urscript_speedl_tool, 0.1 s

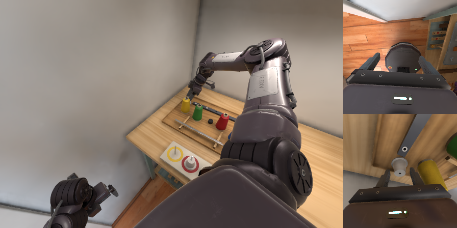R 113 507 653, -38 93 3, -8 0 -100, 55. L -276 604 86, 0 100 0, 73 0 68, 110. Base. Head -43 45. Camera 1375, 0 71 70, 100 0 0

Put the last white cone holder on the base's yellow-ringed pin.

speedl(in_tool([0.004, -0.003, 0.007, 0.00, 0.00, 0.00]), a=5) # right
rq_move(127) # right
speedl(in_tool([0.000, 0.000, 0.000, 0.00, 0.00, 0.00]), a=5) # left
rq_move(0) # left
set_base([0.000, 0.000, 0.00])
set_head([0.00, 0.00])
